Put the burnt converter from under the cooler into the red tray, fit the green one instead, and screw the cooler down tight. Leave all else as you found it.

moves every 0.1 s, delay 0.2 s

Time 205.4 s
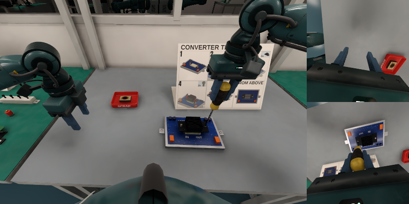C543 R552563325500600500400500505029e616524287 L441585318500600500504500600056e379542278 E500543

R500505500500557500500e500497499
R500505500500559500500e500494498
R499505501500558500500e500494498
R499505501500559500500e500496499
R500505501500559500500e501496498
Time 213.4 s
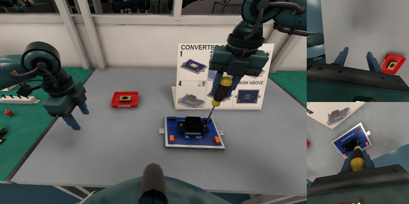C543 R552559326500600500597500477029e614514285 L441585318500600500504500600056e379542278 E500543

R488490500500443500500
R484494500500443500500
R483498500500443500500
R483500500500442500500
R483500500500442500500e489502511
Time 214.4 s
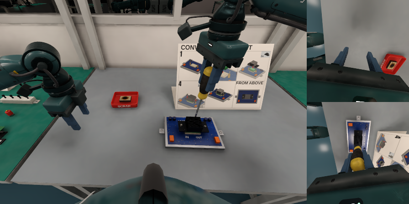C543 R538552326501600500467500595029e604517295 L441585318500600500504500600056e379542278 E500543

R484502500500442500500e487506511
R488507500500443500500e492502506
R492512500500446500500e496502503
R496513500500458500500e499504502
R499512500500473500500
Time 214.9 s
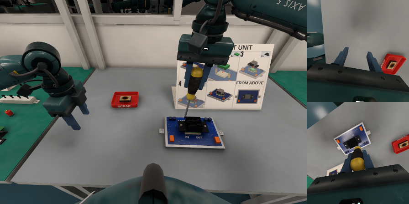C543 R530554326500600500401500517029e598517299 L441585318500600500504500600056e379542278 E500543

R501508500500487500500
hold
hold
R500499500500500500500
hold
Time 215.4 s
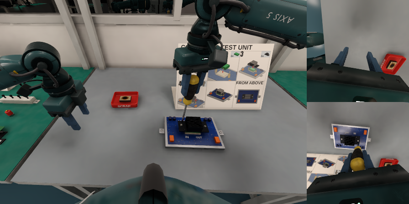C543 R529559326500600500404500472029e598519300 L441585318500600500504500600056e379542278 E500543

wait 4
R499503499500515500500
R499506499500530500500
R499507499500535500500
R500506500500533500500
R500504500500521500500
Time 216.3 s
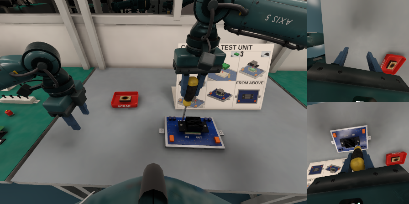C543 R528560326500600500400500500029e598519300 L441585318500600500504500600056e379542278 E500543

R500502500
R500503500
R500505500500501500500
R500506500500507500500
R500505500500517500500e500497499
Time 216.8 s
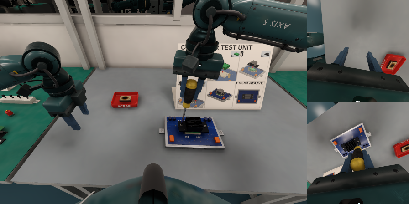C543 R528562326500600500403500525029e599519300 L441585318500600500504500600056e379542278 E500543

R500506500499534500500e500495498
R499506500499549500500e500494498
R499506500499556500500e500494498
R499506500500557500500e500494498
R500506500500557500500e500495498
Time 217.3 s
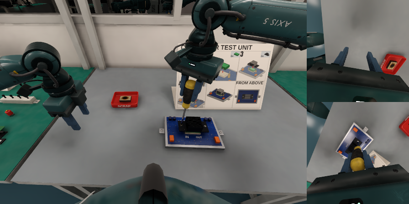C543 R528563326501600500433500574029e599517299 L441585318500600500504500600056e379543278 E500543

R500506501499558500500e500493497
R500506501499558501500e499492497
R500506501500557500500e499492497
R500506500500557500500e499492497
R500506501500558500500e499492497
